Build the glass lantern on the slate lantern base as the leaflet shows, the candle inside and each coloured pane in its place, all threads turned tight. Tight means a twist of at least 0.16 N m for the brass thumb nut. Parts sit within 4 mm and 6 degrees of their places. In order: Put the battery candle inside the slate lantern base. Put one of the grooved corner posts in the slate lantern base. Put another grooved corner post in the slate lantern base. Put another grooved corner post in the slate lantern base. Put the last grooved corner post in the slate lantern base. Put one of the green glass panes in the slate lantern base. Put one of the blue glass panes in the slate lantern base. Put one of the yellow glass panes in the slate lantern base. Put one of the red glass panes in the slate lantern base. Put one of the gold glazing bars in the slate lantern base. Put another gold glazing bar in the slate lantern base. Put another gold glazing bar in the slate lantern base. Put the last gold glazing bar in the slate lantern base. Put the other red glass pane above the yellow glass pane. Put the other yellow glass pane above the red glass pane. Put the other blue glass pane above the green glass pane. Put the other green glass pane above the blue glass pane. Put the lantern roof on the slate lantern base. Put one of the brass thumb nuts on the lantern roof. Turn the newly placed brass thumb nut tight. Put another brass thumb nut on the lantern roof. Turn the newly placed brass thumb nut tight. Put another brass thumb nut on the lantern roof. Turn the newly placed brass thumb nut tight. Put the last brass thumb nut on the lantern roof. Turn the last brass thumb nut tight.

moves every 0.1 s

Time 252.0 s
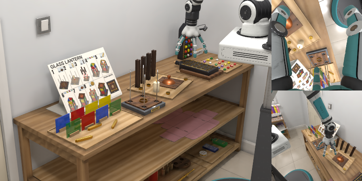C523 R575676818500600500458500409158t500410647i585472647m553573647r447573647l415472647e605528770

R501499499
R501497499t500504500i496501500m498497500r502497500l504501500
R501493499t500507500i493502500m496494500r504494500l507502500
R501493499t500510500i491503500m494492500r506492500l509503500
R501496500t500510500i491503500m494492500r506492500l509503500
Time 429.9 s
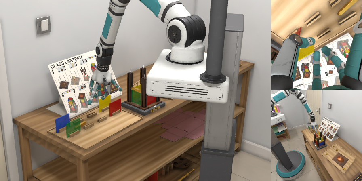C523 R453711734489599508423486562024t500480646i613464629m512516646r488516647l387463629e493560690

hold
hold
hold
R499499497499508500500
R495499494498517500500
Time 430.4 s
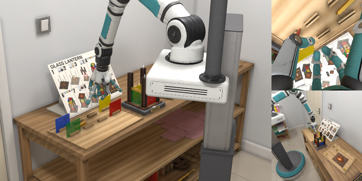C523 R452711733489599508428487569024t500480646i613464629m512516646r488516647l387463629e492560689

R492500491496526500500
R490500489495533500500
R490501488496537500500
R489501487496538500500
R489501487496539499500
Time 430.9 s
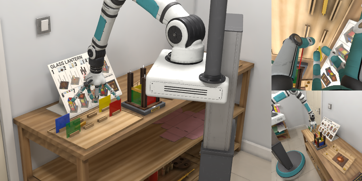C523 R446711727494600505484494599024t500480646i613464629m512516646r488516647l387463629e488562686

R488501488496539499500
R489502488497539499500
R489503487497539499500
R489502487498539499500
R489502488498539498500
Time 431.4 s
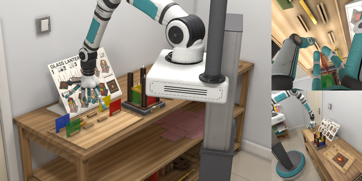C523 R440713720500600502554498584024t500480646i613464629m512516646r488516647l387463629e483565683

R489502488499540498500
R489503487499540498500
R489502488499539498500
R489503488500539497500
R489503488500539497500
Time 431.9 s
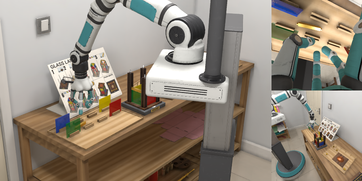C523 R434715713505600499597495525024t500480646i613464629m512516646r488516647l387463629e478569679

R489503487501538497500
R489503488501536497500
R491504490501532497500
R495509494501522498500
R498515497501511499500
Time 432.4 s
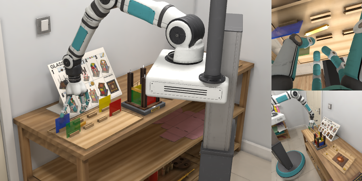C523 R429718709509600497596491473024t500480646i613464629m512516646r488516647l387463629e474574676

R500524498500504500500
R500527499500501500500
R501524500
R501516500
R501507500
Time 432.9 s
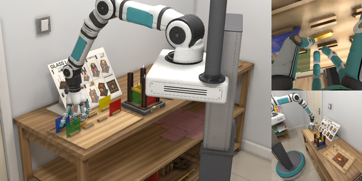C523 R429731708510599497595490469024t500480646i613464629m512516646r488516647l387463629e472585677

hold
hold
hold
R501508500
R501516500500500501500t500501500m500499500r501499500
R501517500t500504500m498497500r503496500
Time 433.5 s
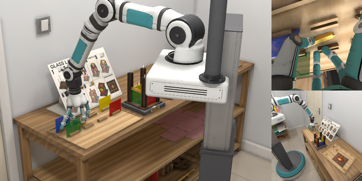C523 R429734708509600497595490469024t500480646i613464629m512516646r488516647l387463629e471588678

R500513500
R501507499t500504500m497497500r503496500
R501502499t500504500m500501500r503496500
Rt500504500r503497500
Rt500505497i499500501m497495497r503496497l501500501
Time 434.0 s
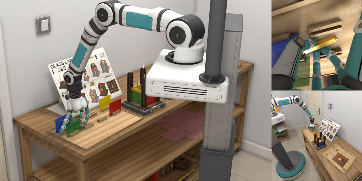C523 R429738708509600497595491469014t500486647i613464629m510515646r492511647l387463629e471592678

Rt500517489i497500503m490485491r509487490l505502504
R501499500t500527479i494501505m484477483r515479481l506502505
Rt500529476i493502506m485479482r515477479l506502505
Ri494502505m487480484r514477480l506502505
R501497500i494502505l506502505
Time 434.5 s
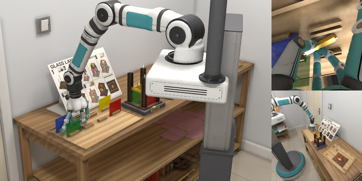C523 R429738708509600497595491469007t500489645i606465635m506511644r494510645l394466635e471592678

R501490500t500528478i494502505l506502504
R501480500i494502504l506502504
R501466500i496501503r513476480l506502504
R501456500l507502504
R501449500i497501502l507502504
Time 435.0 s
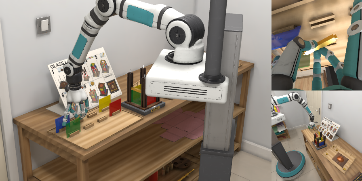C523 R429725708508600497595491469007t500489645i600467640m506511644r494509645l403469641e473579677

R504447502i500501500r512476480l506502503
R512450511500502500500l505502503
R521456520500504500500i499500500
R528462528500505500500
R533468533500506500500i497501502r512475480
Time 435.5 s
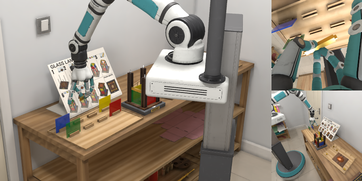C523 R437700716508600497593492465007t500488645i597468641m506511644r494509645l410471645e482559678

R536473536500506500500i496501502m488479484
R537477537501506500500
R538480538501507500500
R538482538501507500500i497501501r511475480
R539485539501506500500
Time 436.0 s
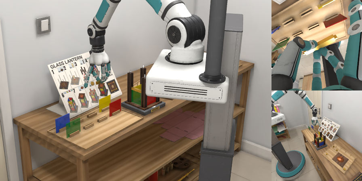C523 R456688737506600497588493453007t500488645i593470644m506510644r494509645l411471645e496551686

R539486539501507501500t499528477i497501501m489479484
R540487539500507501500
R540488539500507500500
R540490539501507500500
R540492539501507501500
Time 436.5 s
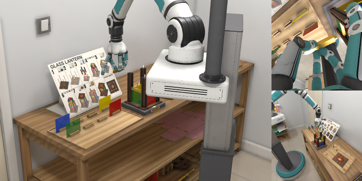C523 R477682760504600497582495442007t500488645i590471645m506510644r494509645l411471645e509551695

R540493539501507501500t499528477m490480485r510474480
R539493539501507500500
R535495534501506500500
R529498528501505500500
R521502519501503500500
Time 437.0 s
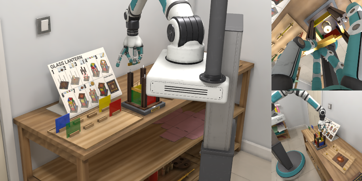C523 R496680780503600497574496433007t500488645i590471645m506510644r493509645l411471645e520557703

R513504511501502500500t499529476m491480485
R506508504
R502510501
R501507499t499528477m491480486
hold
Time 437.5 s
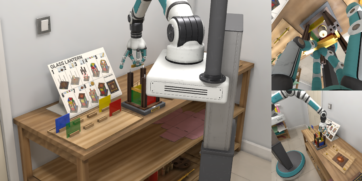C523 R499684783503600498573496432007t500488645i590471645m506510644r494509645l411471645e521561706

Rt499529477
Rt499529476m492480486r510473479
R500499499
R500501499500497500500t499529477
R500504498500495500500t499528477
R500505498500494499500
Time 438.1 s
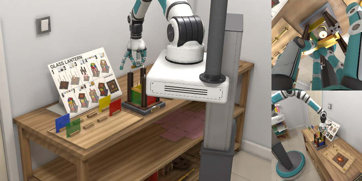C523 R499685783503600498575496434007t500488645i590471645m506510644r494509645l411471645e521562706

R500505498501494499500t499529476r509473479
R500504498501495500500
R500504498t499529477m493480487
R501505498500500500500t499528477
R501505499t499528477
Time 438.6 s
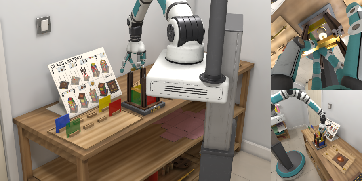C523 R499689783504600498579496439007t500488645i590471645m506510644r493509645l411471645e520564706

R501504499t499529477
R501504499t499529476
R501504499t499529476m494481487
R500504499t499529476
R500502499t499529477
